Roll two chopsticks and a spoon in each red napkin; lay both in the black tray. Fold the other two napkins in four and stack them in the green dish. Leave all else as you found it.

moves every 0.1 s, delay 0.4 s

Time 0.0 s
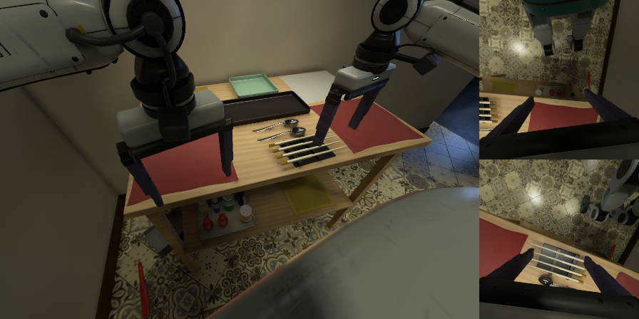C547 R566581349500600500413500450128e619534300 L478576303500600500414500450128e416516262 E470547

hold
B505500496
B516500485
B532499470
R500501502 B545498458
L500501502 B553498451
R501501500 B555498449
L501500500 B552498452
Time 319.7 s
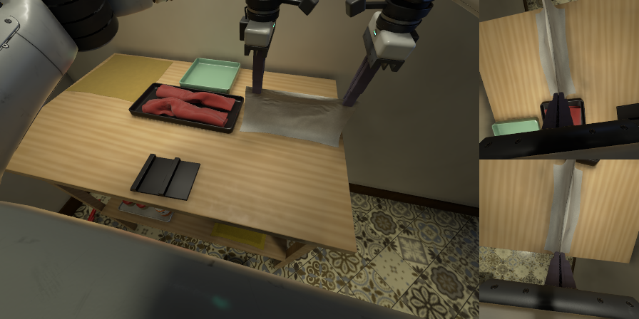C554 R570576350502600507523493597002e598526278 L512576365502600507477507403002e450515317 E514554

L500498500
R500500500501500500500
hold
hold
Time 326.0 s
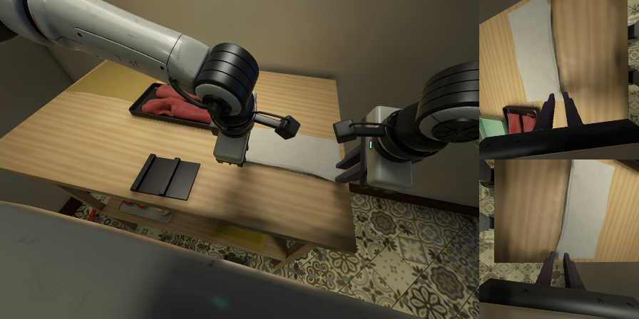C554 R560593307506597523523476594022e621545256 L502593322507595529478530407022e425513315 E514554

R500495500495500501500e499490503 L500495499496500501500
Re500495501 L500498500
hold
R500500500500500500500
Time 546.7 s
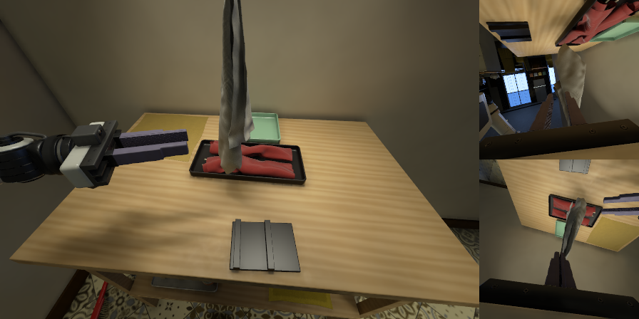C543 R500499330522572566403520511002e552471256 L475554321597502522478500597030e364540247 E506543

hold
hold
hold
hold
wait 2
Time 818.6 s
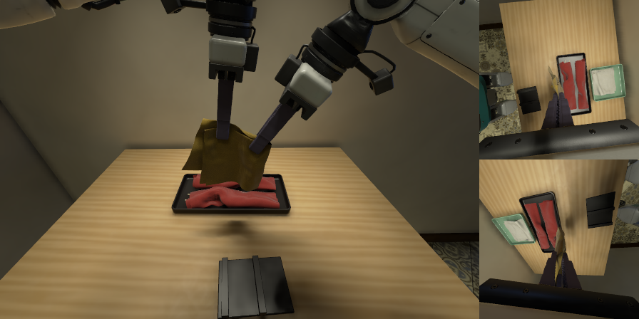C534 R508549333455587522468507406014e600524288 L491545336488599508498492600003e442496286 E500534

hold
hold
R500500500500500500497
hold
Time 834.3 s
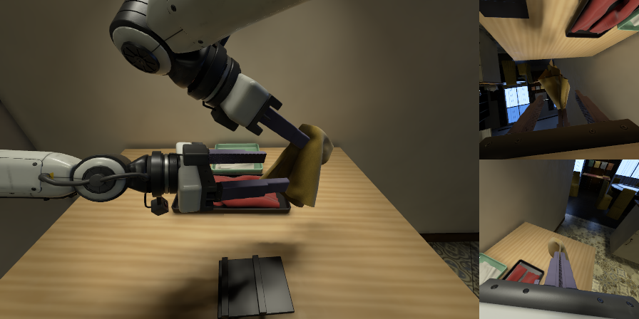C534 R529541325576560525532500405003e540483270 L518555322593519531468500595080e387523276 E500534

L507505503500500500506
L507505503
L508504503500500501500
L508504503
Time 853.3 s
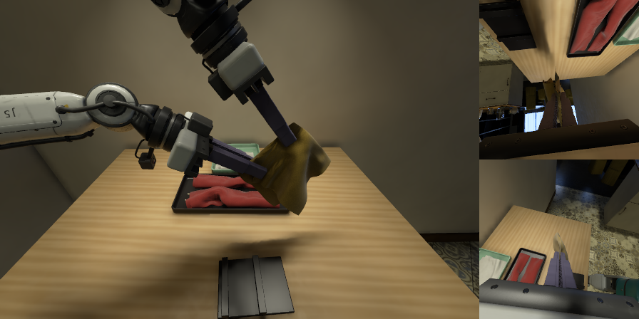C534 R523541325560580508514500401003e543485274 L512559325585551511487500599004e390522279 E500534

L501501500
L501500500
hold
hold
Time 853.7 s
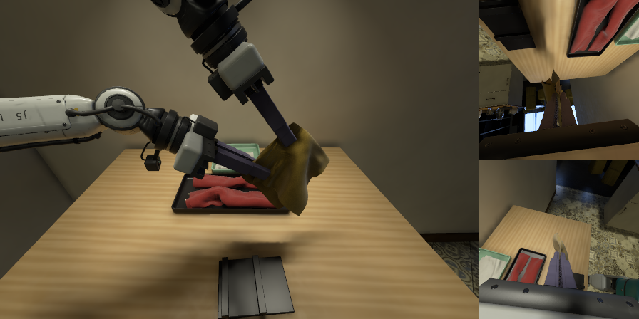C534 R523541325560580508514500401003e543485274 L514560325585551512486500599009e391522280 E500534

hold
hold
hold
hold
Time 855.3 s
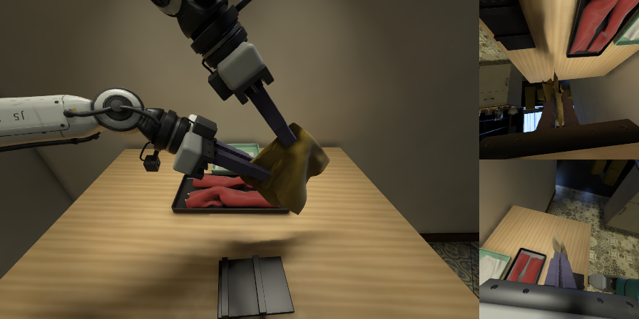C534 R523541325560580508514500401003e543485274 L513560326585551512486500599015e391522280 E500534

L495498500
L495498500
L497499500
L498499500
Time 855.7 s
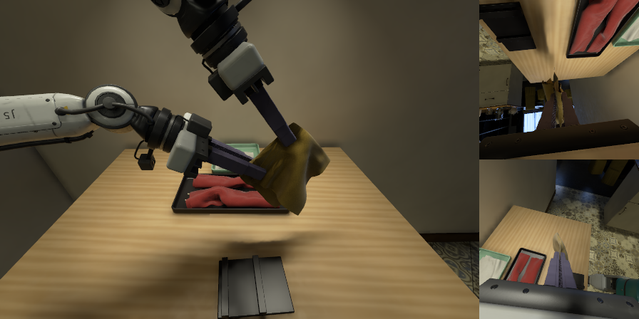C534 R523541325560580508514500401003e543485274 L511559325585551512486500599015e389522278 E500534

hold
hold
hold
L500500500500500500495
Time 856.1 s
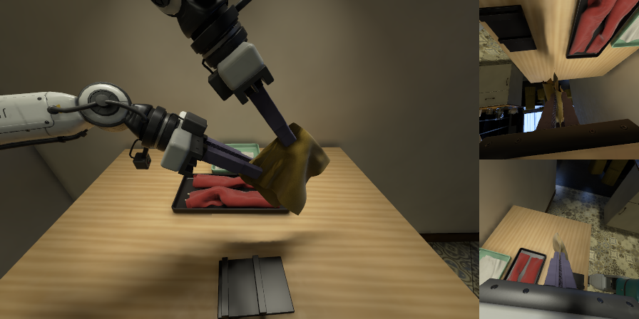C534 R523541325560580508514500401003e543485274 L509558325585551512486500599015e388522278 E500534

L499500500
hold
L499499500500500500490
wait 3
L501501500500500499506
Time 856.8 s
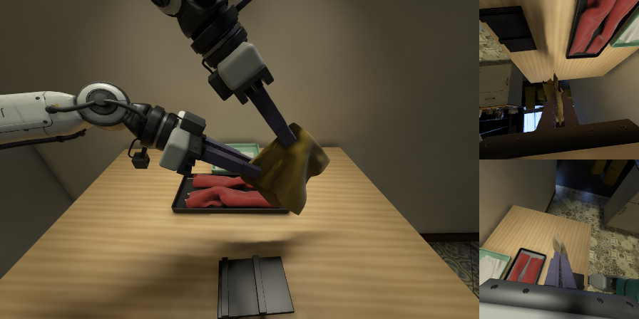C534 R523541325560580508514500401003e543485274 L509558325585551512486500599015e388522277 E500534

L502501500500500498500
L502502500501500496500
L502502500501500495500
L503502501501500495500
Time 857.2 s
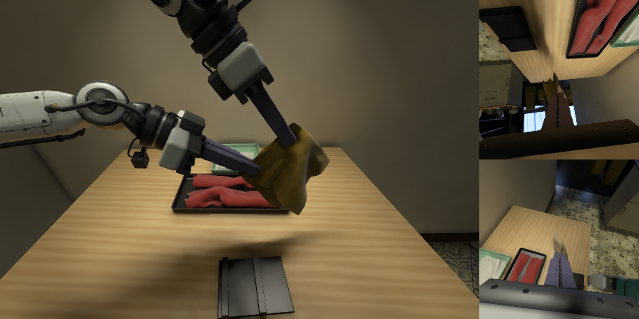C534 R523541325560580508514500401003e543485274 L509558325585551512486500599003e388522277 E500534

L504502500500500495500
L505502500501500494500
L505501500501501493500
L505502501501500493500
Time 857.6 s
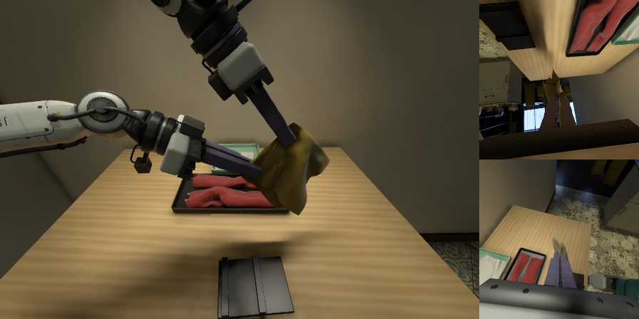C534 R523541325560580508514500401003e543485274 L510559326588546513486500599007e387526277 E500534

L504502501501500493500
L504501501501500493500
L504501501501500494500
L504501501500500495500
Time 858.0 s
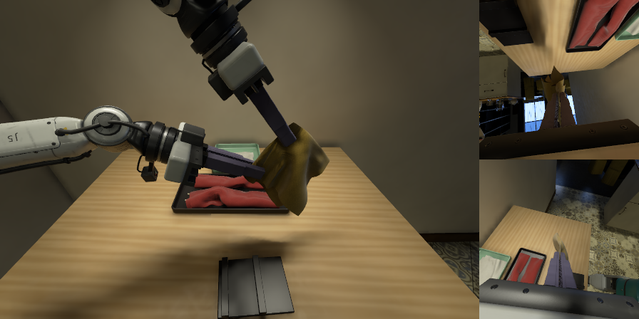C534 R523541325560580509514500401003e543485274 L512559326592538512487500599007e386533278 E500534

L504501500500500495500
L503501500501500496500
L502500500501500497500
L501500500500500498500
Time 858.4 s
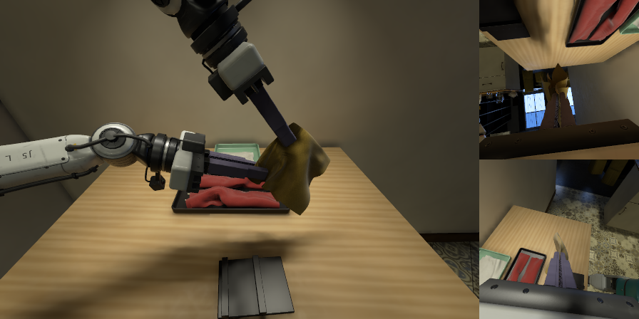C534 R523541325560580508514500401003e543485274 L514560326595529513486500599007e385540278 E500534

hold
hold
hold
hold
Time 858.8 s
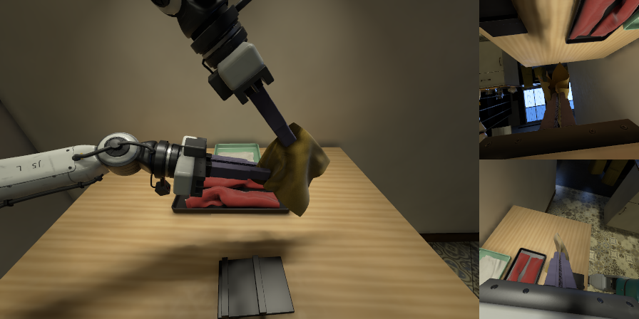C534 R523541325560580508514500401003e543485274 L515560326596523513486500599007e385544278 E500534

hold
L500500499500500500503
L501500498
hold
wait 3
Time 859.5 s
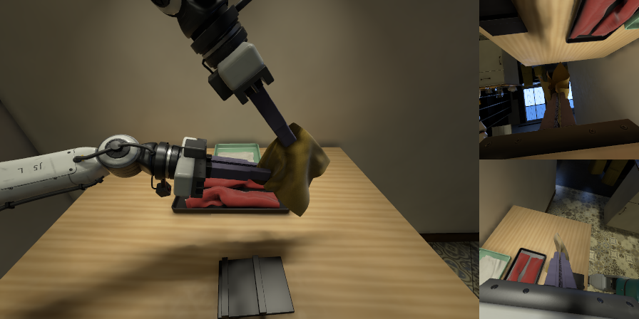C534 R523541325560580508514500401003e543485274 L515560326596523513486500599007e385544278 E500534

hold
hold
hold
hold
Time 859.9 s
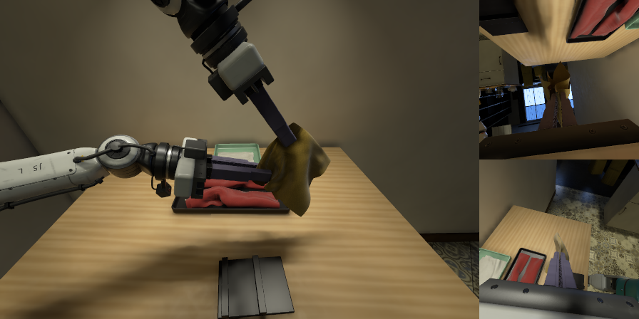C534 R523541325560580508514500401003e543485274 L515560326596523513486500599010e385544278 E500534

hold
hold
hold
L499500500
L499500499500500501503
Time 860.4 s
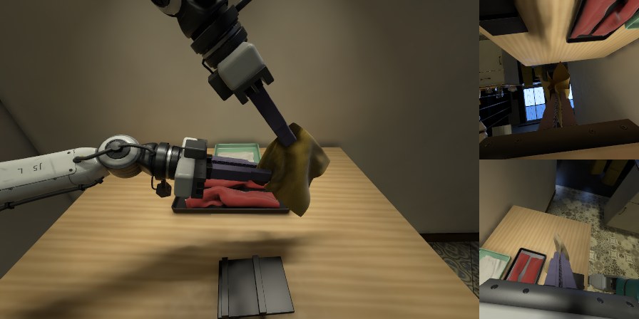C534 R523541325560580508514500401003e543485274 L515560326596523513486500599010e385544278 E500534

L498499499500500502500
L498499499500500503500
L498499499499500504500
L498499499499500504500
L497499499499500504500
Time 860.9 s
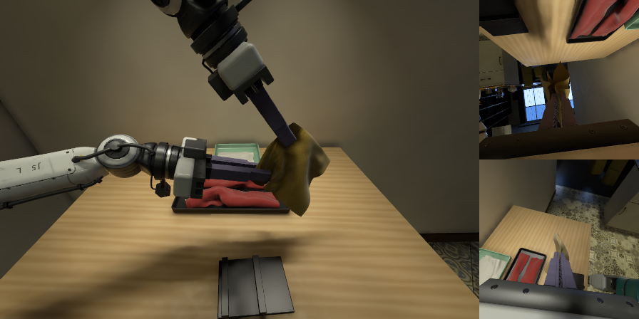C534 R523541325560580508514500401003e543485274 L515560325596524513486500599013e385543278 E500534

L497499499500500504503
L497499499500500504500
L498499499499500504500
L498499499499500504500
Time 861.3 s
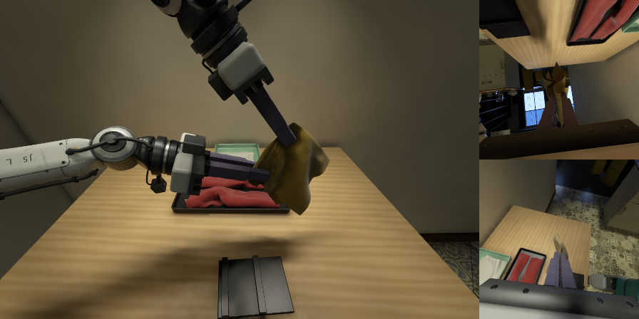C534 R523541325560580508514500401003e543485274 L513560325595530513486500599013e385538278 E500534

L499500499500500503500
L502502500500500502500
L504503500
L504502501
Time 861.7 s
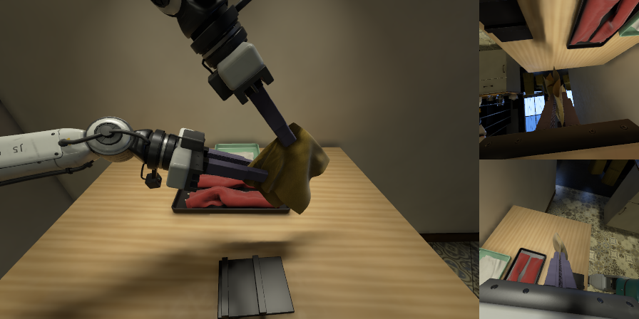C534 R523541325560580508514500401003e543485274 L512559325593535513486500599016e385534278 E500534

L503502500
hold
hold
hold
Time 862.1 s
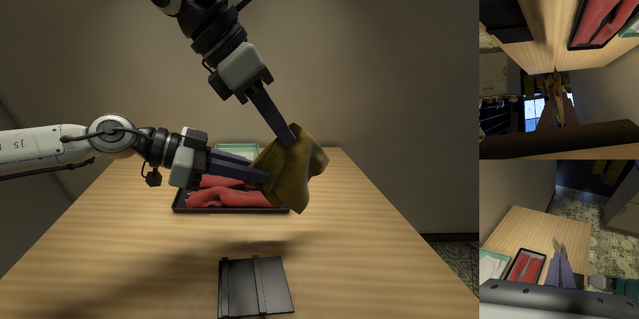C534 R523541325560580508514500401003e543485274 L514560325592537513486500599016e386532278 E500534

hold
hold
hold
hold
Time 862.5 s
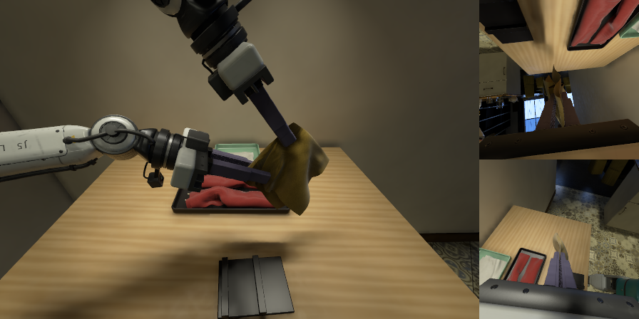C534 R523541325560580508514500401003e543485274 L514560325592537513486500599016e387532279 E500534

L500500500500500500494
hold
hold
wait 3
L499500500500500500497
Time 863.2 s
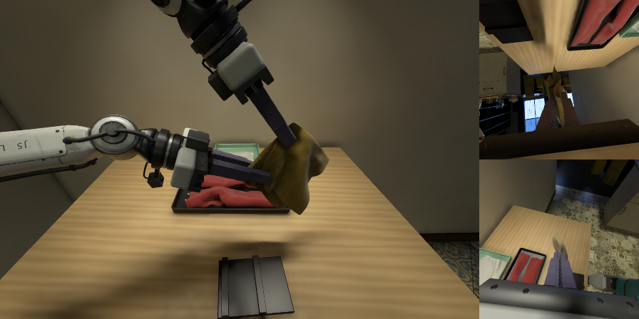C534 R523541325560580508514500401003e543485274 L514560324592537513486500599013e387532279 E500534

L499500500500500500507
hold
hold
L500499500500500500497
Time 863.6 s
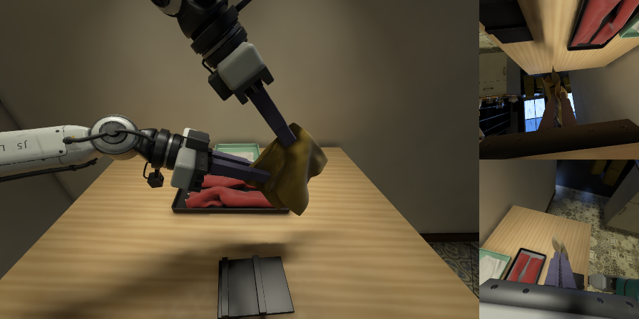C534 R523541325560580508514500401003e543485274 L514560325592537513486500599005e387532279 E500534

L499499500500500500497
hold
hold
hold
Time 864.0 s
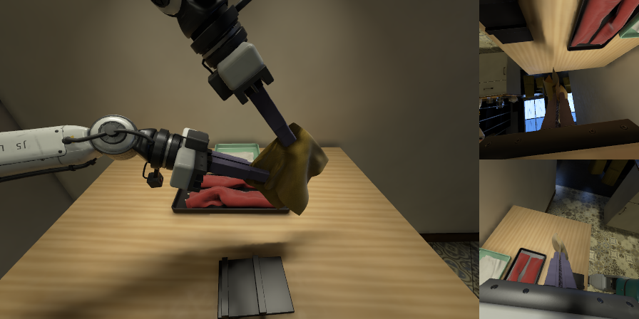C534 R523541325560580508514500401003e543485274 L514560324592537513486500599007e387532278 E500534

L500500500500500500504
L500500500500500500495
hold
L499500500
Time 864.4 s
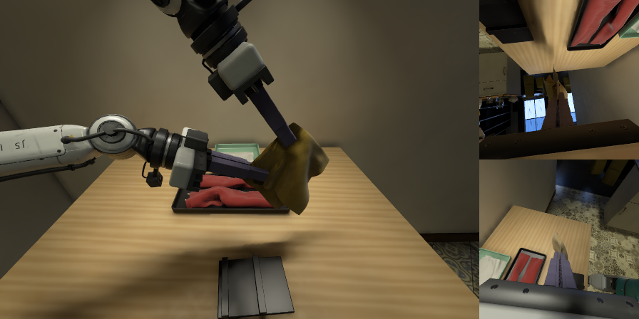C534 R523541325560580508514500401003e543485274 L513560324592537513486500599003e386532278 E500534

hold
hold
hold
hold
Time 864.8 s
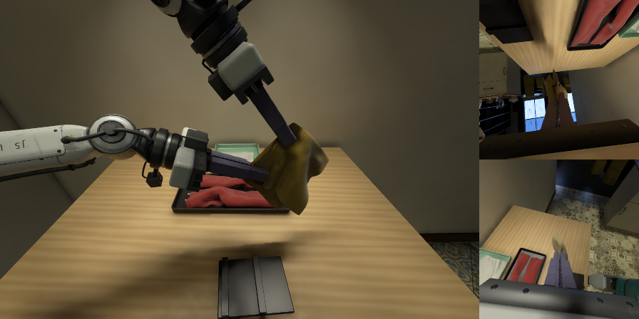C534 R523541325560580508514500401003e543485274 L513560324592537513486500599004e386532278 E500534

hold
hold
hold
hold
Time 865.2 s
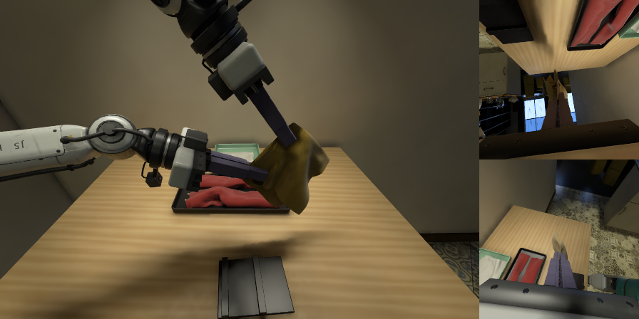C534 R523541325560580508514500401003e543485274 L513560324592537513486500599003e386532278 E500534

hold
L500500501501500501500
L499500501501501501500
L498499502502502502500
L498499503503503504500
L497498504504504505500
L497498504505505506500
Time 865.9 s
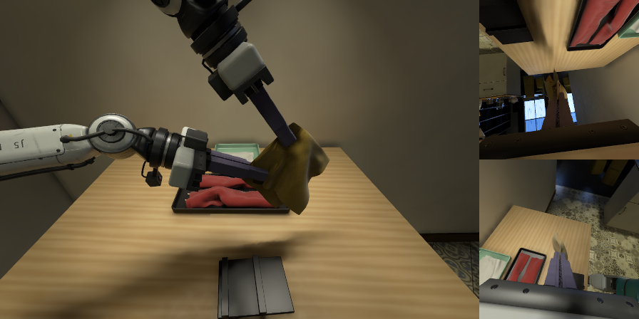C534 R523541325560580508514500401003e543485274 L513560325592538513486499599003e386531278 E500534

L496498505506505507500
L496498505506505507500
L496497506506505508500
L496496506507505508500
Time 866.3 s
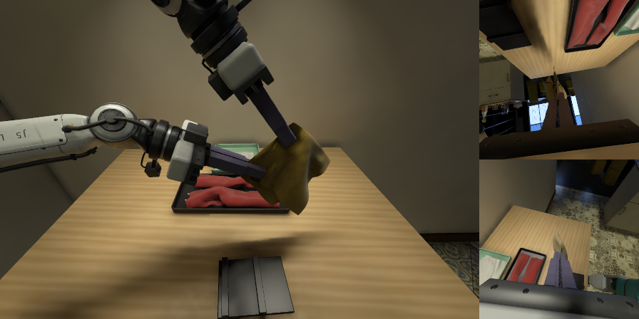C534 R523541325560580509514500401003e543485274 L512559326590543510493493599003e388530279 E500534

L496496506508505508500
L496496506508505508500
L497496507507505508500
L498496506507504507500
